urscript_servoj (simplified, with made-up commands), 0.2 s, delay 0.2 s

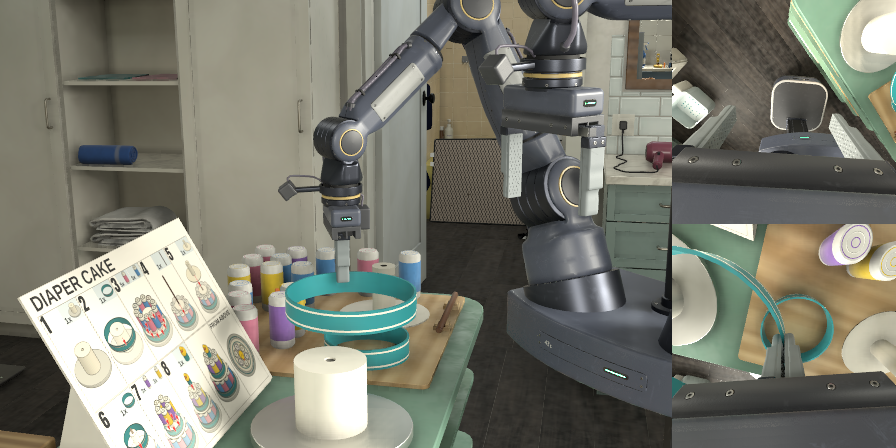R joints 2 17 -13 109 -21 51 20, 403 -325 161, 0 -1 -100, -37 -93 1, 1. L joints -23 13 -1 85 -18 90 24, 416 162 375, 0 0 -100, 0 -100 0, 110. Torso joints 576. Base. Camera 1102 884 576, -48 -85 -23, -87 50 -2
right: servoj([0.0292, 0.2942, -0.2309, 1.9036, -0.3621, 0.8932, 0.3563])
right: rq_move(252)
left: servoj([-0.4092, 0.2211, -0.0175, 1.4813, -0.3189, 1.5776, 0.4122])
left: rq_move(0)
set_torso([0.576])
set_base([0.000, 0.000, 0.0000])

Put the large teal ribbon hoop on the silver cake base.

right: servoj([-0.1037, 0.4563, -0.1707, 1.7313, -0.3376, 0.9602, 0.5085])
right: rq_move(255)
left: servoj([-0.4092, 0.2201, -0.0174, 1.4821, -0.3185, 1.5777, 0.4122])
set_base([0.000, 0.000, 0.0005])
